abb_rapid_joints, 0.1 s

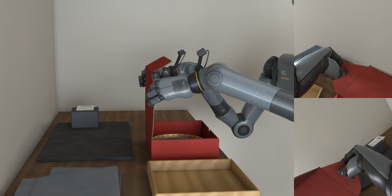R joints 19 16 8 124 32 -61 78, 640 -219 251, 54 83 -17, 84 -54 1, 2, tips 17 36 124, 24 54 125, 6 54 126, -14 59 121. L joints 41 65 -22 95 -104 40 -107, 677 156 246, 35 -83 -44, -92 -39 0, 1, tips 16 -37 124, 24 -53 124, 6 -57 125, -14 -61 121. Torso joints 526. Base. Camera 915 1430 454, -16 -97 -17, -99 17 0
T_ROB_R: MoveAbsJ [19.2,16.1,7.8,123.6,32.4,-60.6,77.7], vmax, fine, tool0;
T_ROB_R: g_MoveTo 1.9;
T_ROB_R: Set_thumb [16.7,35.5,123.9];
T_ROB_R: Set_index [24.1,53.7,125.2];
T_ROB_R: Set_middle [5.6,54.1,125.9];
T_ROB_R: Set_ring [-13.6,58.7,120.8];
T_ROB_L: MoveAbsJ [41.3,65.4,-22.0,95.0,-104.3,40.1,-106.6], vmax, fine, tool0;
T_ROB_L: g_MoveTo 1.3;
T_ROB_L: Set_thumb [16.5,-37.1,123.9];
T_ROB_L: Set_index [24.0,-52.7,124.3];
T_ROB_L: Set_middle [5.6,-56.9,124.9];
T_ROB_L: Set_ring [-13.8,-61.2,120.8];
Set_torso [526.0];
Set_base [0.0,0.0,0.0];

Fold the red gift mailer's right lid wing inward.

T_ROB_R: MoveAbsJ [19.2,16.1,7.7,123.6,32.3,-60.7,77.7], vmax, fine, tool0;
T_ROB_R: g_MoveTo 0.0;
T_ROB_R: Set_thumb [19.8,60.5,113.3];
T_ROB_R: Set_index [23.1,42.2,119.0];
T_ROB_R: Set_middle [5.6,48.3,121.3];
T_ROB_R: Set_ring [-13.6,56.5,120.0];
T_ROB_L: MoveAbsJ [41.4,65.4,-22.1,95.0,-104.4,40.2,-106.4], vmax, fine, tool0;
T_ROB_L: g_MoveTo 0.0;
T_ROB_L: Set_thumb [20.5,-66.6,110.4];
T_ROB_L: Set_index [23.0,-39.7,117.6];
T_ROB_L: Set_middle [5.6,-48.0,120.9];
T_ROB_L: Set_ring [-13.8,-57.7,119.8];
